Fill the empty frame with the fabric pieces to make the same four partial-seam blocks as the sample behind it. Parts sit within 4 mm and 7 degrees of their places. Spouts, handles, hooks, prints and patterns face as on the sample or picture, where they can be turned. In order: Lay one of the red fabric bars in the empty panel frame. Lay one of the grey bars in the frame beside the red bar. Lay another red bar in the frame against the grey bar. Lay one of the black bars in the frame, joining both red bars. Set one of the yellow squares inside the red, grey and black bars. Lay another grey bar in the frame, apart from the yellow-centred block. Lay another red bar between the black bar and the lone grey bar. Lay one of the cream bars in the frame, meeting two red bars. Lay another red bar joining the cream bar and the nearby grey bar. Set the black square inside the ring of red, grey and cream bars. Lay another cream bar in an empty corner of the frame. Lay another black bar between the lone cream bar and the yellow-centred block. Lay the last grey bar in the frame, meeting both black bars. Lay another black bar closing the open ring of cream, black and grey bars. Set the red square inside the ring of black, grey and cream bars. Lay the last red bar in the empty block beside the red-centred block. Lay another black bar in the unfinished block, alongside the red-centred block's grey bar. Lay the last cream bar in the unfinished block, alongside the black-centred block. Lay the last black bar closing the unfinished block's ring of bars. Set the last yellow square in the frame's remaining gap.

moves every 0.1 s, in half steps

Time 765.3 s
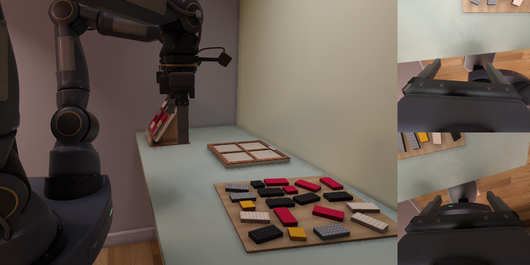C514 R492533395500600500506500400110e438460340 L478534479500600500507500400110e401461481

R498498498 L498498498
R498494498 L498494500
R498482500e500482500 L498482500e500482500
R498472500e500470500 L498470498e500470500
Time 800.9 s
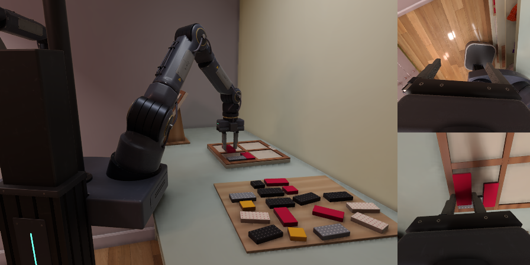C514 R533589546500600499597500524039e493477506 L353529539500600500599500487110e335456464

R494512503502500500500
R498506500
hold
hold
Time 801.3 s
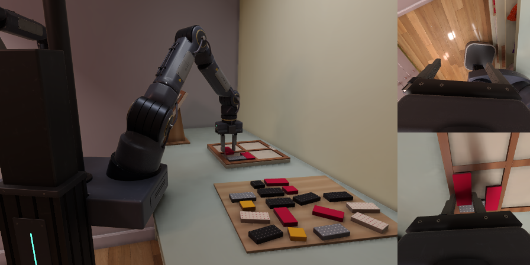C514 R532591547500600500597500524039e494478507 L353529539500600500599500487110e335456464

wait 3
R500498498
hold
hold
R500500496
R500504496
R500508496
R500510496
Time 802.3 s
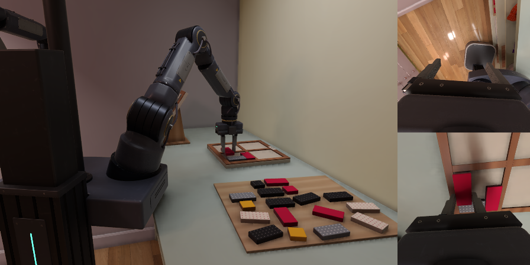C514 R533592547500600500597500524039e494478507 L353529539500600500599500487110e335456464

R500510498
R498508498
R498508498
R500508498
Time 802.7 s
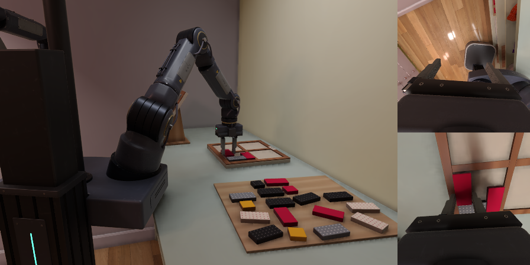C514 R533595547500600500597500524039e495479508 L353529539500600500599500487110e335456464

R500508498
R500508500
R498506498
R500502498
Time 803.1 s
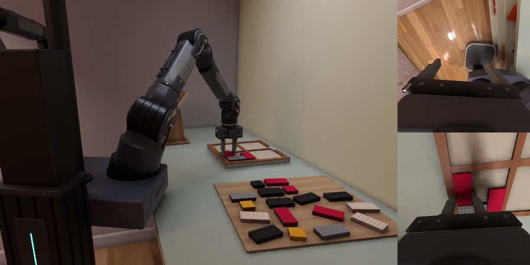C514 R533597547500600500597500524039e495480509 L353529539500600500599500487110e335456464

hold
hold
R500500498500500500510
R500500498500500500505
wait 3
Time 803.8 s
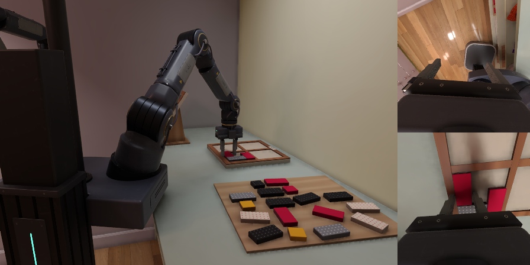C514 R533597547500600500597500524044e495480509 L353529539500600500599500487110e335456464

hold
hold
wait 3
R500484498
R505468492500502500505
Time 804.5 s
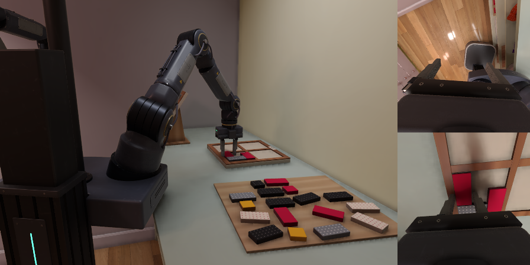C514 R533596547500600500597500524044e495480509 L353529539500600500599500487110e335456464

R521460470500508500500
R541460445500518500500
R550472434500528500500
R552486432500534500500
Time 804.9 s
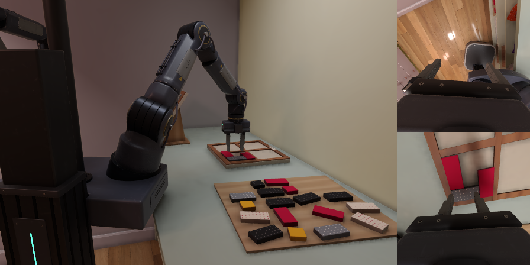C514 R540588537500600500599500512049e497475502 L353528539500600500599500487110e335456464

R552494434500536500500
R552496432500538500500
R550498432500538500500
R550498434500536500500
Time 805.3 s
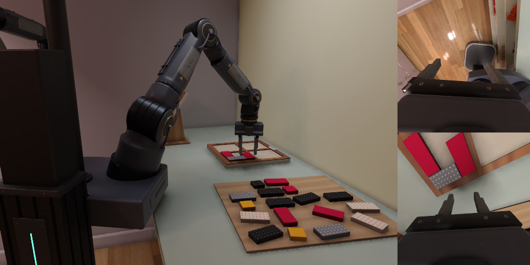C514 R550588525500600500599500487049e502474497 L353529539500600500599500487110e335456464

R550498434500536500500e521508492
R552500432500538500500
R550500436500536500500
R552498434500536498500
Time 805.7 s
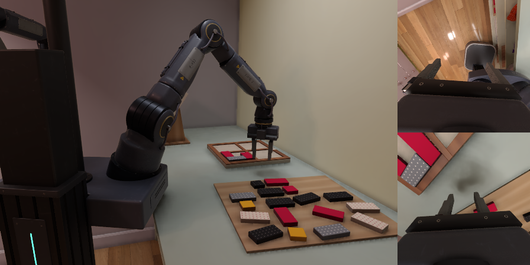C514 R563588509500600500591500457049e507476494 L353529539500600500599500487110e335456464

R550498434500536498500
R552498432500538500500
R552498432500538500500
R550498434500536500500
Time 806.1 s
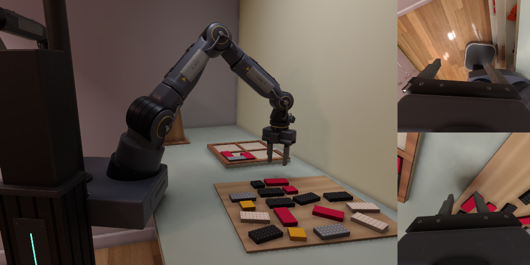C514 R574588495500600500575500434049e514479491 L353528539500600500599500487110e335456464

R550498434500536500500
R550498432500536500500
R552500432500538500500
R550498434500538500500
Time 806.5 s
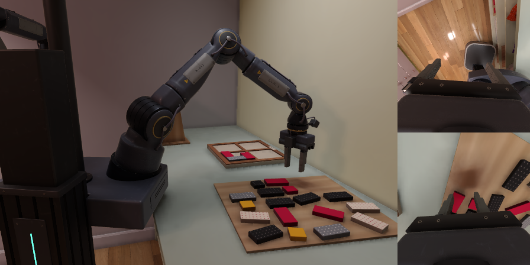C514 R585588481500600500555500416049e522484488 L353528539500600500599500487110e335456464

R550498432500538498500
R550498434500536498500
R552500432500536500500
R550504434500534500500e540546480
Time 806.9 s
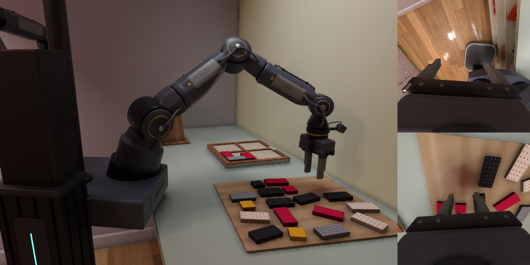C514 R597588467500600500529500404049e530492483 L353528539500600500599500487110e335456464

R550512434500528500500
R546520438500520498500
R532524455500512498500
R514520479
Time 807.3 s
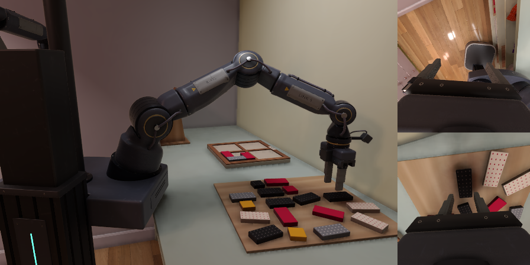C514 R606592455500600500513500401049e538502477 L353528539500600500599500487110e335456464

R505510492
hold
hold
R496498500
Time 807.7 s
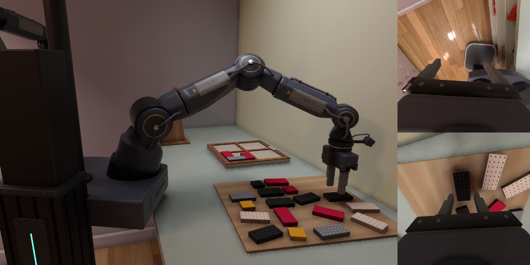C514 R607593454500600500513500401049e539503477 L353528539500600500599500487110e335456464

hold
R498500500
R498508500500498500500
R498518502
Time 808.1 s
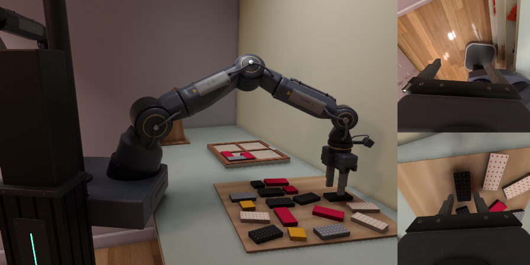C514 R607595454500600500514500401049e539504477 L353528539500600500599500487110e335456464

R498522500
R498520500
R498512500
R498506500500500500485
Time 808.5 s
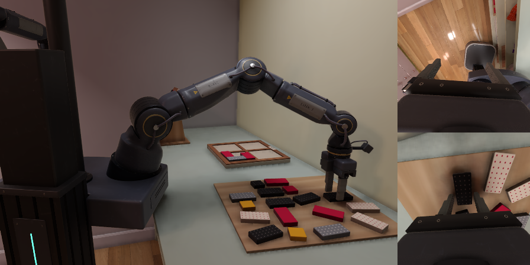C514 R607599454500600500514500401049e540506477 L353528539500600500599500487110e335456464

R498502500
R498502500
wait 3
R498498498500500500493
hold
R498498498500500500504
hold
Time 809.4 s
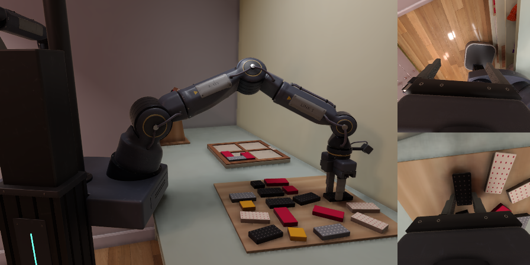C514 R607599454500600500514500401039e540507477 L353528539500600500599500487110e335456464

R498490500
R498476500
R491456509
R479438528
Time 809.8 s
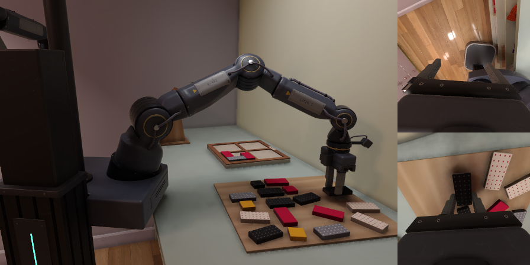C514 R606595455500600500514500401039e539503477 L353528539500600500599500487110e335456464

R465438551500498500500
R451456574e452448546
R444480585500498500500e449458552
R440490591500496500500e449462548
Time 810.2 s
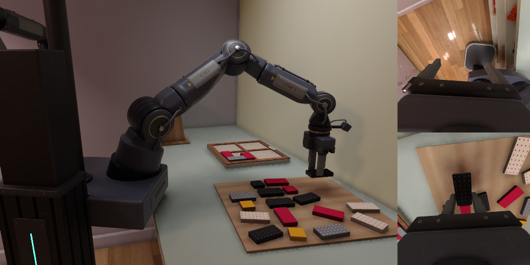C514 R596586472500600500516500401039e529492486 L353528539500600500599500487110e335456464

R440496591e450466544
R440498591500498500500e450472542
R440498591500498500500e450476540
R442498589502496500500e453480536
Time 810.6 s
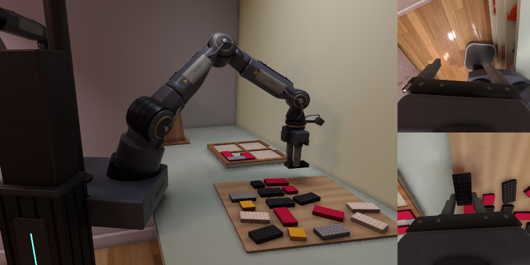C514 R583585492501600500518500402039e518486495 L353528539500600500599500487110e335457464

R440498591
R440498589500498502500
R439498593500498502500
R439498593500496500500
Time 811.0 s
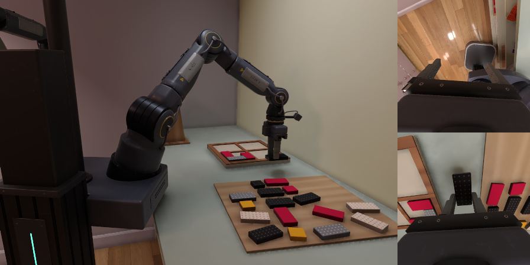C514 R570585512500600500520500402039e508483502 L353528539500600500599500487110e335456464

R440498591
R442498589500498500500
R442500591502498500500
R442500589502496500500e455510536
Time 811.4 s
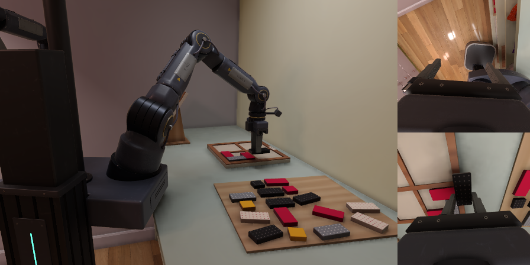C514 R558586532500600500522500402039e498482509 L353529539500600500599500487110e335456464

R442500589
R442500591500496500500
R446508585
R449518578
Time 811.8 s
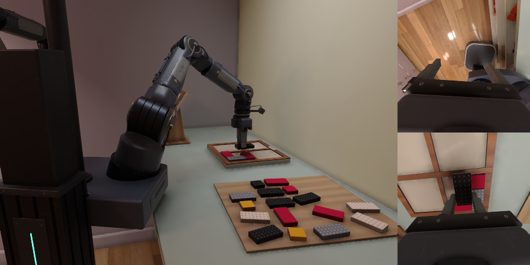C514 R546587551501600500524500403039e489486517 L353529539500600500599500487110e335456464

R461522557
R479522530
R493516511
R498508502
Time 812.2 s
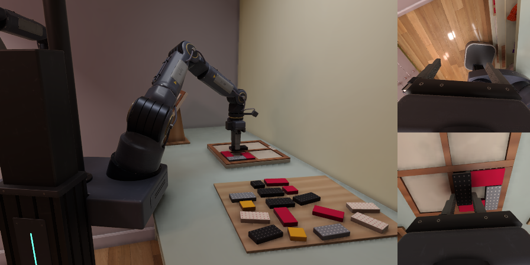C514 R542591558500600500524500403039e486490521 L353529539500600500599500487110e335456464

hold
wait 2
R500500498
R500504498
R500508498
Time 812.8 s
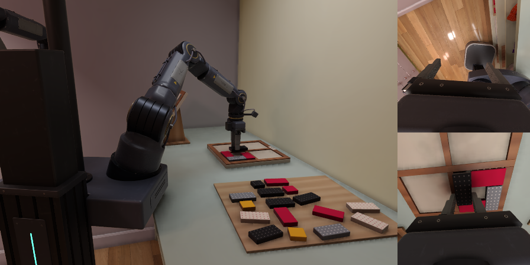C514 R542592558500600500524500403039e486491521 L353529539500600500599500487110e335456464

R500508498
R500508498
R500508498
R500508498
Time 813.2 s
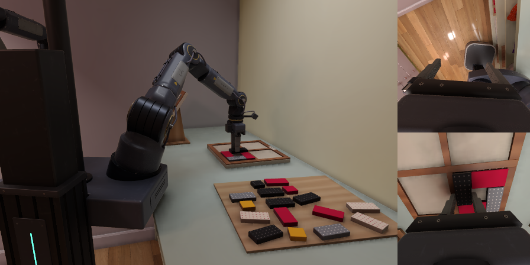C514 R542594558500600500524500403039e487492522 L353529539500600500599500487110e335456464

R500508498
R498508500
R498508500
R500506498
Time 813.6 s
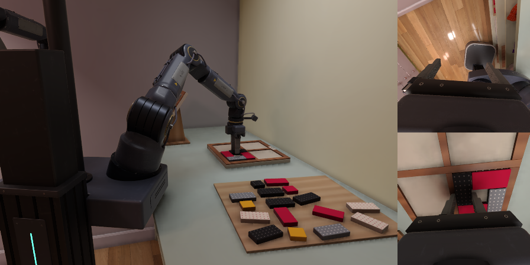C514 R542596558500600500524500403039e487493522 L353529539500600500599500487110e335456464

R500502498
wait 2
R498500498500500500510
R498500498500500500505
hold
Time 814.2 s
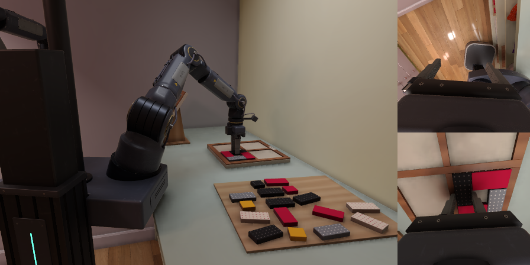C514 R542597558500600500524500403045e487493523 L353529539500600500599500487110e335456464

hold
hold
hold
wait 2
R500482496
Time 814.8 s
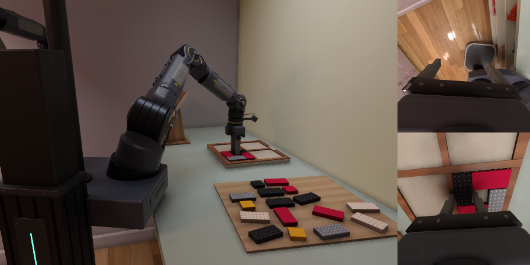C514 R541597558500600500524500403044e487494523 L353529539500600500599500487110e335456464

R501466490500500500505
R506458460
R511460427500502500500e497452468
R513472403500506500500e501450462
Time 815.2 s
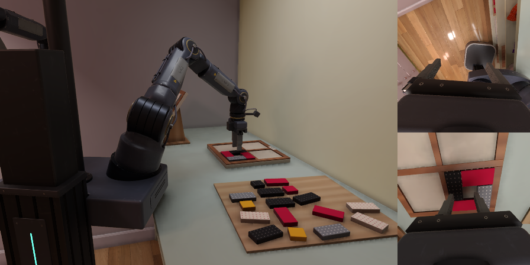C514 R543589550500600500523500403049e487486518 L353529539500600500599500487110e335456464

R512484393500508500500e510454459
R514494387500508500500e516460457
R514498387500508500500
R514498385500508500500
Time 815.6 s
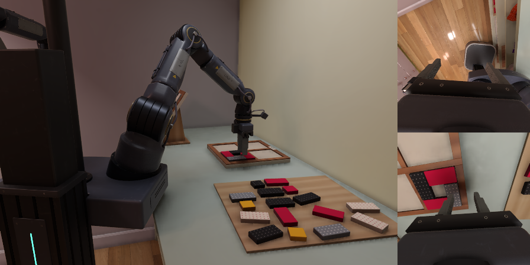C514 R546588526500600500518500402049e490477508 L353529539500600500599500487110e335456464

R512498387498508500500
R512498385498510500500
R512498389500510500500
R514498385500508500500
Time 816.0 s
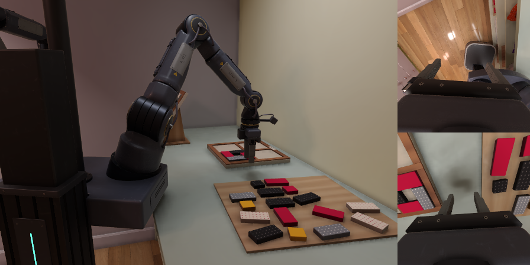C514 R548587503501600500511500401049e496471497 L353529539500600500599500487110e335456464

R514500387500508500500e530488457
R514500387498508500500
R514498387498508500500
R514498389500508500500
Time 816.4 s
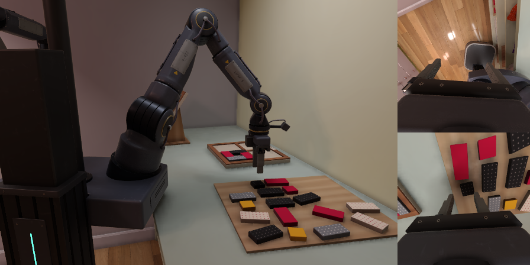C514 R552587478501600500505500400049e503468487 L353529539500600500599500487110e335456464

R512498389500510500500
R512498387500510500500
R512498387500508500500
R514500387498508500500
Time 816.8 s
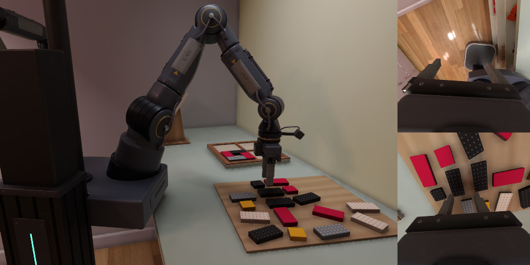C514 R554587457500600501499501400049e510468476 L353528539500600500599500487110e335456464

R514500389498508500500e539520471
R512500387500508500500e541524472
R514498389500508500500
R514500387500508500500
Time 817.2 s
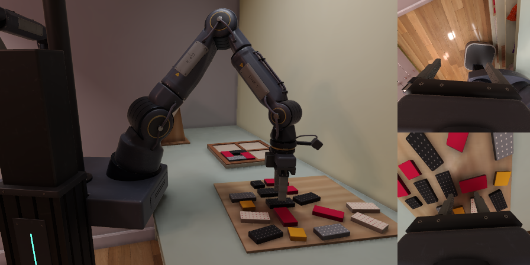C514 R558587430500600500492500400049e519473469 L353528539500600500599500487110e335456464

R512504391500508500500
R511512397500506500500
R510518411498504500500
R505520440
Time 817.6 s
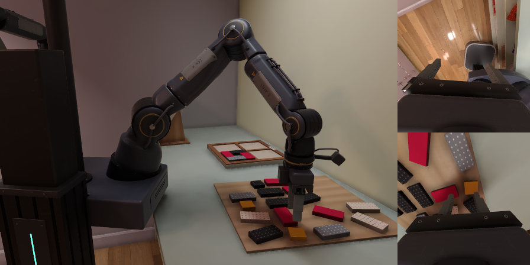C514 R561590409500600500488500401049e529481460 L353528539500600500599500487110e335456464

R501518472
R499512492500500498500
hold
R498498500
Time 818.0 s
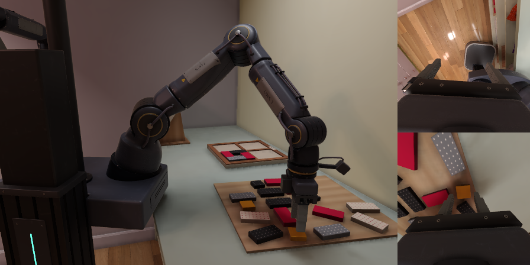C514 R561593405500600500488500401049e531484457 L353528539500600500599500487110e335456464

hold
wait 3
R500500502
hold
hold
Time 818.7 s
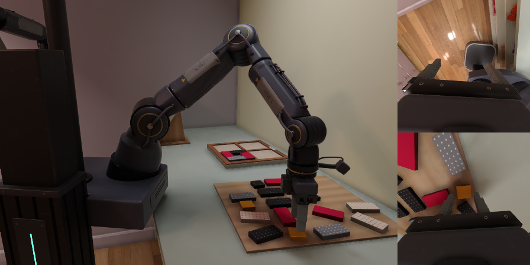C514 R561593406500600500488500401049e531484458 L353528539500600500599500487110e335456464

R498498500
hold
R498504500
R498516500
R498524498
R498522498
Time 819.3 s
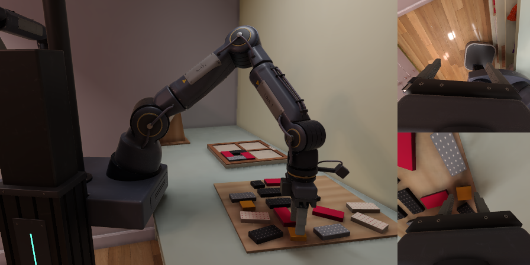C514 R561596405500600500488500401049e533486457 L353528539500600500599500487110e335456464

R500516500
R500510500
R498504500500500500485
R498502500
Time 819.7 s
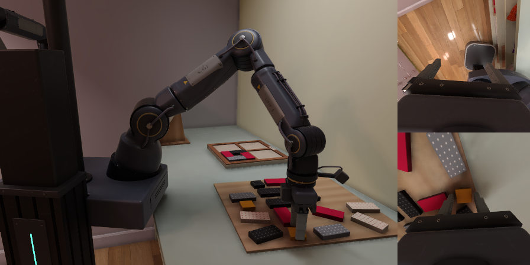C514 R561599405500600500488500401049e534487457 L353528539500600500599500487110e335456464

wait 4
R498500498500500500493
hold
R498498500500500500504
hold
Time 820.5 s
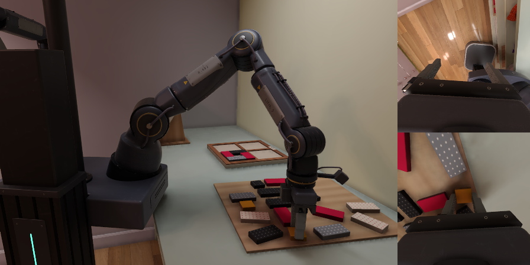C514 R561599406500600500488500401039e534488457 L353528539500600500599500487110e335456464

R500492500
R500478498
R497458510
R493440533e463456529
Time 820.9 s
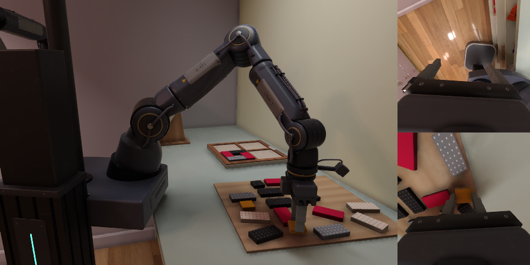C514 R561593407500600500488500401039e532485458 L353528539500600500599500487110e335456464

R490440561500496500500e450446540
R488458587500494500500e446448541
R487478601500492500500e446454539
R484490607500492500500e451462536
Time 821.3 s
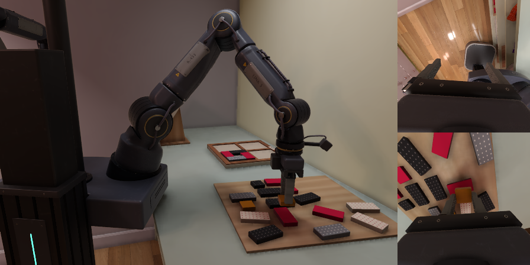C514 R558585426501600500493500400039e520473466 L353528539500600500599500487110e335456464

R484496605500492500500e455470532
R484498607500492500500
R486500607502490500500
R486500607502490500500
